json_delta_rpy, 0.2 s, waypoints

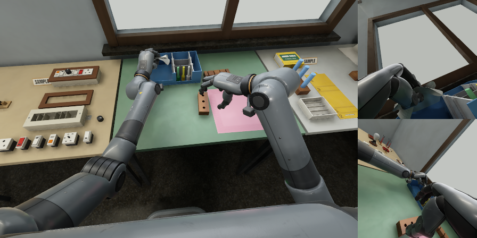R 496 -160 929, 22 19 -95, 72 63 30, 64, tips 17 6 123, 27 86 124, 6 87 124, -13 40 67. L 798 33 896, 81 -36 -46, -49 -1 -87, 0, tips 17 -35 123, 24 -51 124, 6 -51 124, -13 -41 62. Base. Camera 121 -7 1362, 56 -5 -83, -9 -100 0

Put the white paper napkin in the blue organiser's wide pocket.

{"right": {"position": {"x": -0.7, "y": 0.8, "z": -0.3}, "rotation": {"roll": -0.1, "pitch": 0.0, "yaw": -0.2}, "thumb": {"thumb_x": -0.2, "thumb_y": -0.7, "thumb_z": 0.0}, "index": {"index_x": -0.2, "index_y": -0.6, "index_z": 0.0}, "ring": {"ring_x": 0.1, "ring_y": -0.4, "ring_z": 0.0}}, "left": {"position": {"x": -5.0, "y": 0.5, "z": -40.0}, "rotation": {"roll": -0.2, "pitch": 3.5, "yaw": 0.0}, "thumb": {"thumb_x": 0.0, "thumb_y": -3.1, "thumb_z": -0.9}, "index": {"index_x": 0.1, "index_y": 1.7, "index_z": -0.6}, "middle": {"middle_x": 0.0, "middle_y": 0.8, "middle_z": -1.0}, "ring": {"ring_x": 0.1, "ring_y": -0.1, "ring_z": 0.8}}}
